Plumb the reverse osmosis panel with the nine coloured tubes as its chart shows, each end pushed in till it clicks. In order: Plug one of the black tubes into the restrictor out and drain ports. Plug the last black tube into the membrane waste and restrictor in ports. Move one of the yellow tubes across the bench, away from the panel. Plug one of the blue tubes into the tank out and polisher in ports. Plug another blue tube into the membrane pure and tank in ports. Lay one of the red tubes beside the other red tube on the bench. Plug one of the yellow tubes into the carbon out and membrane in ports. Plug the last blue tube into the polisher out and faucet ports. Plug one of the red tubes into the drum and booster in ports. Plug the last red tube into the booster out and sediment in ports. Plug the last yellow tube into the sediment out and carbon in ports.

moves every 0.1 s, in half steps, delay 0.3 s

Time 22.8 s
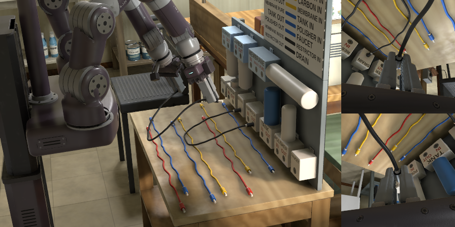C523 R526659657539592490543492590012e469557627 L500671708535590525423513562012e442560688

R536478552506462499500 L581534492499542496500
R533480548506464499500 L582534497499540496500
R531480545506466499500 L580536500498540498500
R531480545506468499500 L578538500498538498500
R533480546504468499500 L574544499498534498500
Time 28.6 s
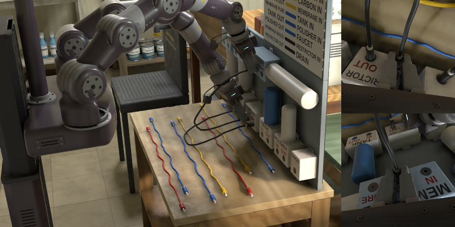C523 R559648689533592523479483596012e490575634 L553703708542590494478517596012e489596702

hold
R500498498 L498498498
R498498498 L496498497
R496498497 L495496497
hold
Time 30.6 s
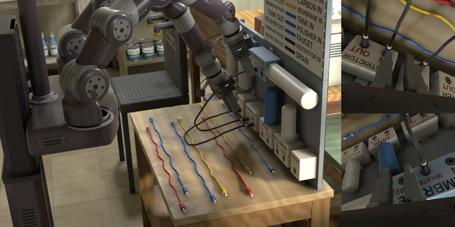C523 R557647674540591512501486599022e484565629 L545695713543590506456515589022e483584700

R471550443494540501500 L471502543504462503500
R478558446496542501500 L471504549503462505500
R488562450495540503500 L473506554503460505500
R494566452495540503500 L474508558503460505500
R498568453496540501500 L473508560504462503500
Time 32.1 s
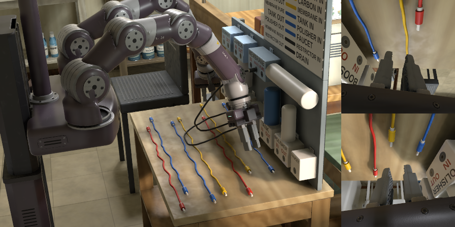C523 R553696635520592465589498546022e499594630 L524701756504592540400502505022e485590715

R484506538500514500500 L494506529502484502500
Re509498516 L498500512e499516504
hold
R499498496
hold
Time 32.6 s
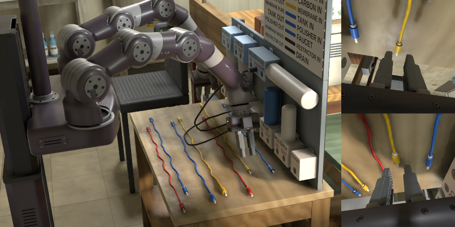C523 R549704644509591460598500522022e501606637 L519705771491592539402500478022e484600723

L498500498
R499516494502502500500 L497516504
R500538488 L496536509
R499548485 L496546511
R500542492500500498500 L497542505
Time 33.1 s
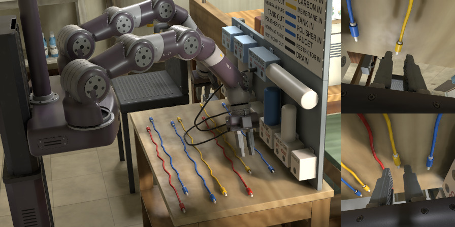C523 R549704644509591460598500522022e501606637 L519705771491591540402500478022e484601724

R499530496 L498530500
R498516498 L498518498
R496508497 L498508498
hold
hold
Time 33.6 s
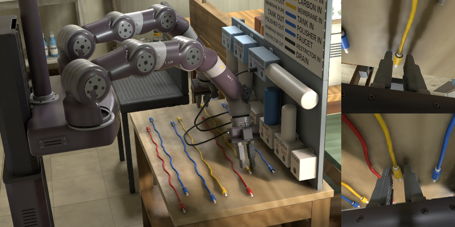C523 R549714642508591460598500521022e502614637 L519715773491591539402500478022e484610725

R498500498500500500478 L498498498500500500478
hold
hold
hold
hold
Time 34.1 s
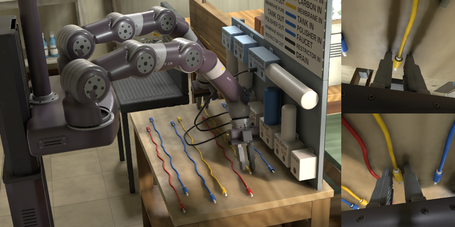C523 R549715642509591460598500521012e502615637 L518716773491591539402499478013e484611725

hold
R481468492 L483464492
R462436486 L464432486
R437420477 L437418477
R417432468 L414432470
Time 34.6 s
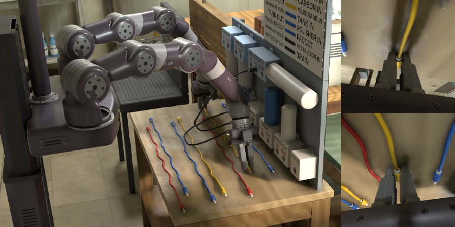C523 R549715642509591460598500521012e502615637 L518716773491591539402499478012e484611725

R401456463 L399458467
R394480462 L389482465
R392496461e469454504 L385496462
R394504462e473468513 L390504461
R403526464500500502500e479496514 L401528463e482492500
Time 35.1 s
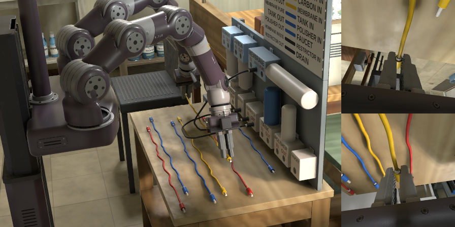C523 R527700634510592461598499521012e494587636 L497701765492591540402501479012e476585725

R419548469 L416552470
R449562479 L449564481
R476560489 L475562491
R493544496 L493542494
R498524498 L497522495
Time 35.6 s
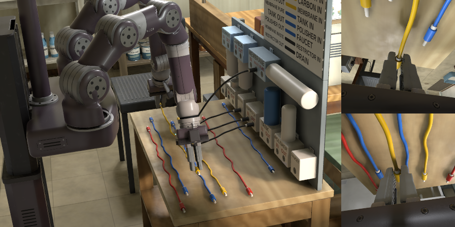C523 R506707627509591460598500522012e489586639 L475708758491592539402500478012e471585726

R498508498 L498506498
hold
hold
hold
R498502498500500500510 L498500498500500500510
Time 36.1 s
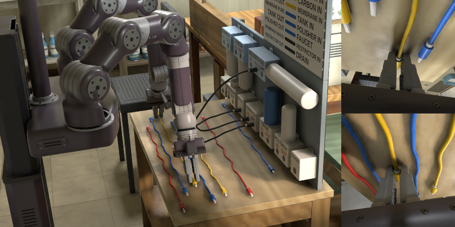C523 R505715627509592461598500521012e490594641 L474716757491591539402500478012e470594726

hold
hold
hold
R505486505 L507484495500500498500e496490489
R514458519500500498500 L521456486501500494500e488464469
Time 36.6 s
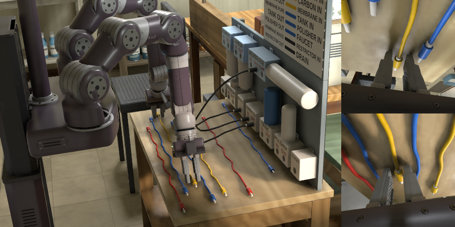C523 R505715627509591461598500521022e489595641 L474716757491592539402500478022e470594726

R539444529501500494500 L551444492502500488500e489460465
R574458526502500490500 L582458509504500478500
R602476521502500488500 L607474526506502473500
R614484522502500488500 L617480535506502471500
R616484522503500486500 L620482533506504471500
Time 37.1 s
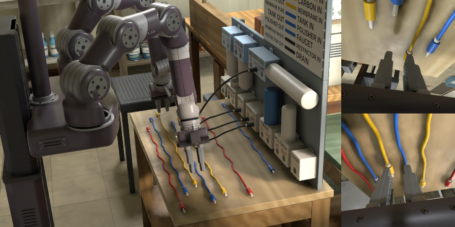C523 R513707632512592462598496522022e490588640 L484708757499591541403509478022e468589720

R612484519503500484500 L617484526506504471500
R613488517504498480500 L616486522506508471500
R617494516505498475500 L618490521504512470500
R609496517506500473500 L610494521503514474500
R592498517505500477500 L594496518504514478500
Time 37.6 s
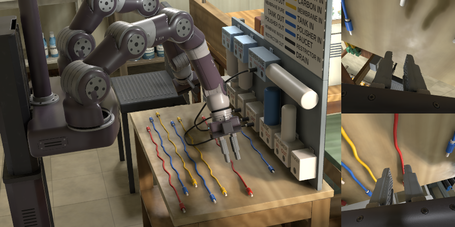C523 R540704637521591464597486521022e496592636 L511705765520587545407531481022e471593719

R563498513504498482500 L565496511503510484500
R530498504 L530494504502504490500
hold
hold
hold
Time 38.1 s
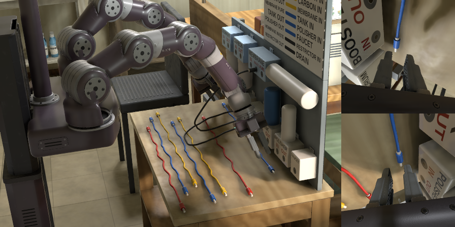C523 R563703641537587467593469520022e501602635 L535705769539581545412547491022e474603719

L500500498
hold
hold
hold
hold
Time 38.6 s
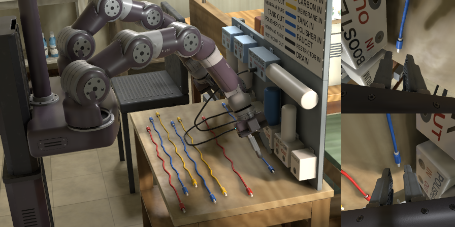C523 R563703641538586467592468521022e501602634 L535704769540580545413548491022e474604719

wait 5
L501508513488502500490e501510523
L504518529478502499500
L506520538474502499500
L502518539476502499500
L504518531478502497500e471566523
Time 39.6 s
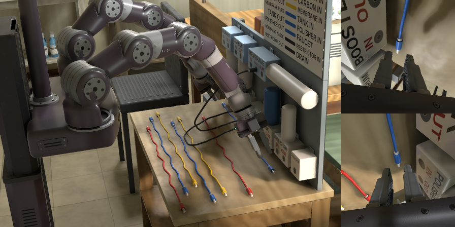C523 R563703641538586467592468521022e501602634 L535706771540582540413548489013e474605720

L507520526482502498500e460590504
L507524516485500505500e465596491
L514510511e477582483
L514516503e479584475
L514516503e479586473
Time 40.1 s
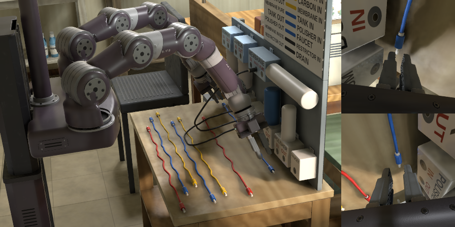C523 R563703641538586467592468521022e501603634 L537712779545585526415550483012e477608734

L514514503e479584473
Le479586473
Le479586473
Le479586473
Le479586473
Le479586473
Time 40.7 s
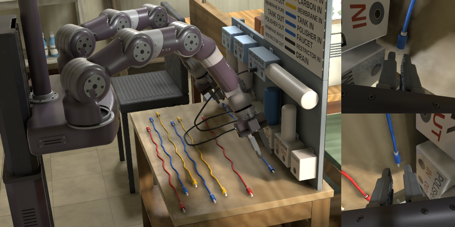C523 R563703641538586467592468521022e501602635 L538713780546585525416551483012e477610735

Le479586473
Le479586473
Le479586473
Le509542498
Le509542498
L496498497500500500497
L497496495
hold
L495496493
hold
L495496495502500502500
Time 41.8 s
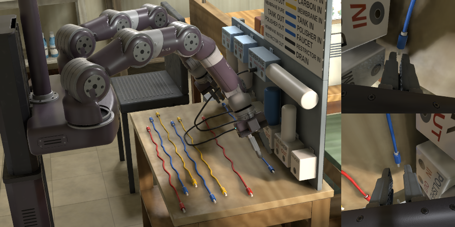C523 R563703641538586467592468521022e501602635 L538713780546585525416551483009e477610735

hold
hold
hold
hold
L496496497502498498504
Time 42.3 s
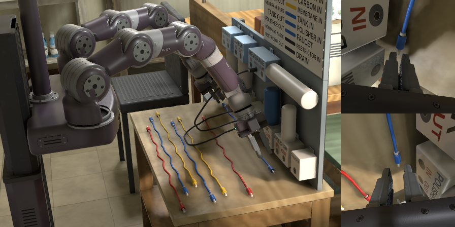C523 R563703641538586467592468521022e501602635 L538713779545585526415550483009e477610735

L496490497510494500500
L493486496520488502500
L489488496524484503500
L491492496522484503500
L498504498516488503500
L506516499510494502500
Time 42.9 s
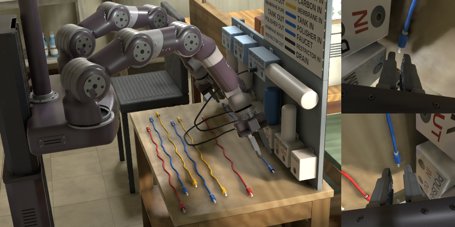C523 R563703641538586467592468521022e501602635 L537711780542582538416551482013e476611729

L508518500
L508512500
Re502502500 L504504499e486534487
hold
hold
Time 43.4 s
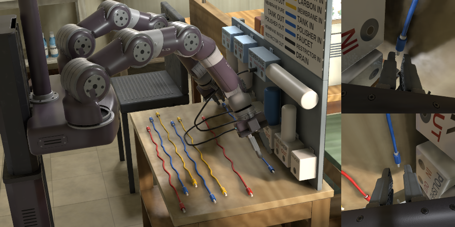C523 R563703641538586467592468521022e501602635 L538714780538580547416551482013e477616726

hold
hold
hold
L500502500500500500496
hold
L500502500
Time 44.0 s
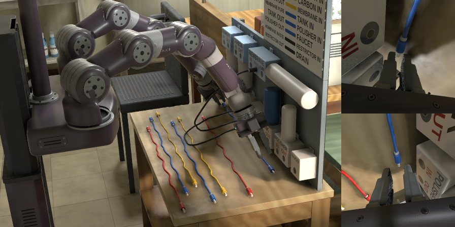C523 R563703641538586467592468521022e501602635 L538715780538580547416551482013e475620724

L498500500
L490502498500498508500
L480502496498498518500
L471502492497500524500
L467502491494500527500
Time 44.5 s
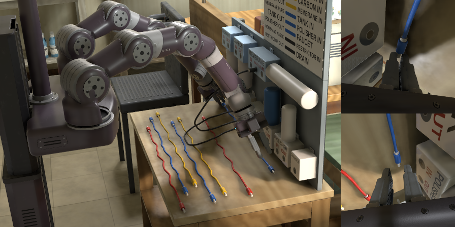C523 R563703641538586467592468521022e501602635 L538715780537580547415550481007e476619725

L465502491494498527500
L467502491496498528500
L467504491495500532500
L468504489495500534500
L468504489495500534500
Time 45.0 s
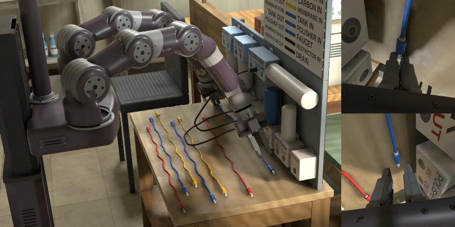C523 R563703641538586467592468521022e501602635 L532716779519588544407531479007e481613727

L469502490496500530500
L479490492497500522500
L489474492500500512515
L505458477
L514454460
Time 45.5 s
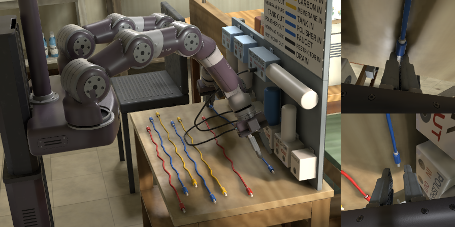C523 R563703641538586467592468521022e501602635 L525716777494591540402503479007e484617726

L518454453
L517460457
L510474473
hold
hold
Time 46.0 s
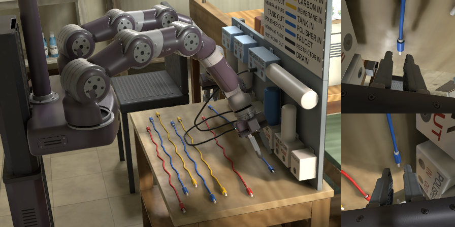C523 R563703641538586467592468521022e501602635 L528706768492591540402500479022e486607720

hold
R501506496510498502495 L496510501498488498500
R503512495522496504500 L493524503499478496500
R506518493529494508500 L491530502501478496500
R508520493533494509500 L493530503501482496500
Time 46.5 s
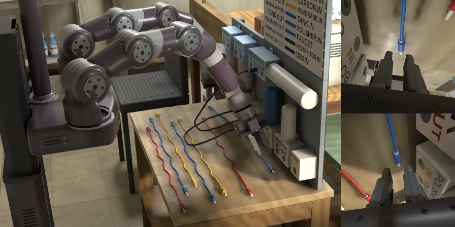C523 R563704641538587469592468521017e502602634 L528706768491591540403500476022e487607720

R508522493531494508500 L496530501501488496500
R507522495529494508500 L498530500
R507524497522496504500 L496522497500500502500
R509524498512498500500 L493514494499500506500
R506524499506498501500
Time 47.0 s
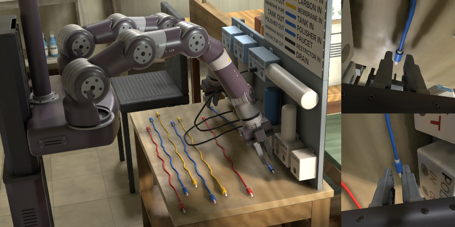C523 R566709640532595495594469517017e507601625 L527714769487592538407503462022e487617721

R504520499 L496500497500500502500
R502512498
R500502500500500498497
R500502500
R500502500500500500500
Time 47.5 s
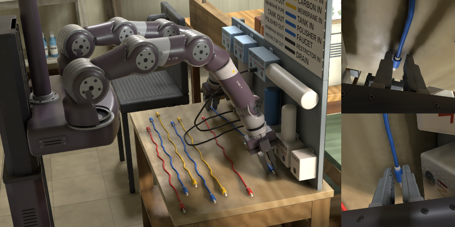C523 R567715640531595500594470517017e509605623 L527716768485591537407500462022e487621720

R490504498498500508500
R478504496495500515500
R471504494488502518500
R468502495480504516500
R474502497471504510500
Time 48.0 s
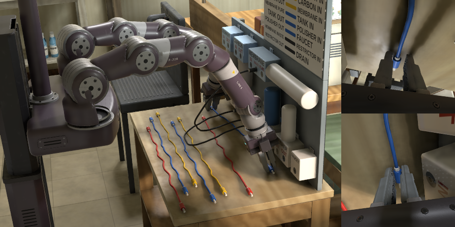C523 R566715640527596499595474517014e509606623 L527716768484591537407500462022e487621720

R480500498464506507500
R484500499462506504500
R486498499467504503506
R490498500477504501500
R492500498486502499500
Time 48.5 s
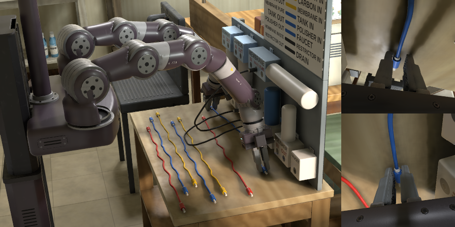C523 R561715639517596476597487518014e507610629 L527716768485591537407500462022e487621720

hold
R496500497498500500500
hold
R498500498500500500480 L498500498500500500478
hold
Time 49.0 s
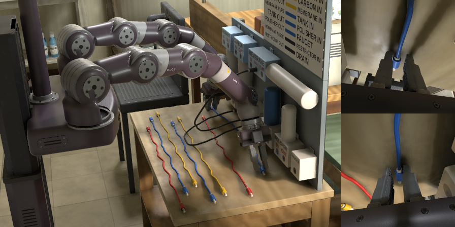C523 R560715639516591461598490518020e504618634 L527716768484591537407500462022e487621720

hold
L498500500
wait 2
R479474483 L479474481502502500500
R456450468500498500500 L457450460504504501500
R430432461500494500500 L436430452502508498500
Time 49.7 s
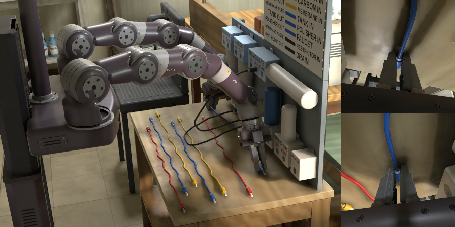C523 R560715639516591461598490518012e504619634 L527716768484592537407499462012e487621720

R412432459500492502500 L420430453500508500500
R405436464500492502500 L414434460500508502500
R406440468500492502500e477446495 L416440464499510504500e472404488
R406442468500490502500 L418442464500510502500
R403440467500490502500 L418440464500510502500
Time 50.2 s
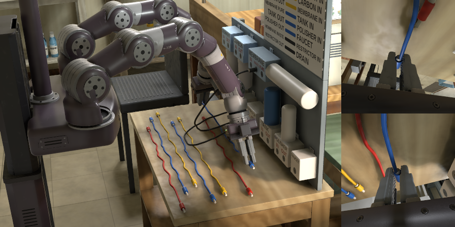C523 R548704633518591462597489522012e501595633 L516705760487591540405501467012e485597717

R401442467500490502500 L414440464500510502500
R404442470498488502500 L414440462500510502500
R413442476500484500500 L422442455500512502500
R430442483502478498500 L431444449500514502500
R459450500503472496500e449448479 L455452442500518502500
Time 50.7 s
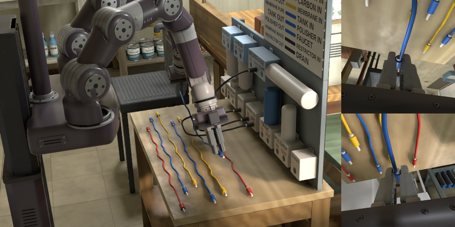C523 R523689625522591464595490531012e487573630 L495690751491591541403501477012e474574713

R485462511503468495500e461466482 L480462437500520502500
R503476515503476495500e474482486 L505470426500524502500
R506486509503484496500e482492488 L518470412500528500500
R509488508503486496500e488494487 L525468399498534500500
R510488510505482495500e487496483 L528466394498536500500
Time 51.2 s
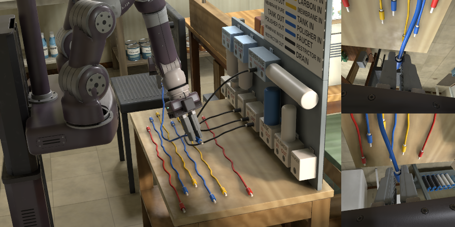C523 R509675624533591473584485552012e471558624 L481676736497591542400500493012e461558700

R518486512506478493500e483498474 L531468392498536500500e491482463
R529486510508472493500e485502466 L533474390498538500500e494476440
R538488504508468493500e488506459 L535478389498538500500e496482440
R541492498509468494500e489510457 L540482388498538500500e495488444
R546496493509468494500e491516453 L544486389498538502500e497498446
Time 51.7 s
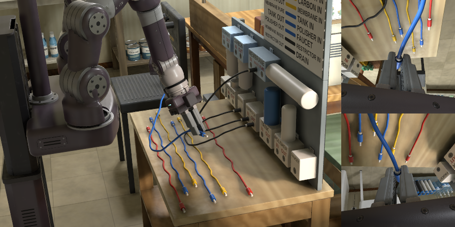C523 R513672627540590482573480565012e468557618 L489668710510591541403500524012e457551683

R552498486509466494500 L546490389498538500500
R557502481509464494500 L549494392498540500500
R559506480511464494500 L555500395498540500500
R561510484511466494500 L561508404498540500500
R561514492511464494500 L567516416498540500500
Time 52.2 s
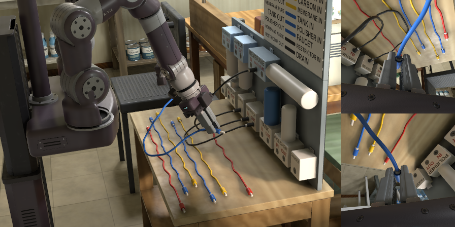C523 R524672626547588500553472580012e466561609 L499665685521591536414500551012e457550672

R560518504511464496500 L573526433498540498500
R558520516513464497500e552544486 L580534447498540498500
R555526528513464497500e571536494 L587542463498538498500
R555528538513464497500e570544498 L592550478498538498500
R545528540511468498500e555550499 L594558491498538498500
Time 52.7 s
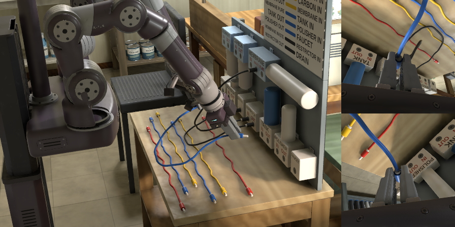C523 R540675623546585524523462590012e468574599 L515669662532591527437499578012e463556661

R537524538511472498500 L593558497498536498500
R536532544511472498500 L585556501498530498500
R537548547513472499500 L575558503499526496500
R528564543509480498500 L562566509501518496500
R516572532504490499500 L550570515
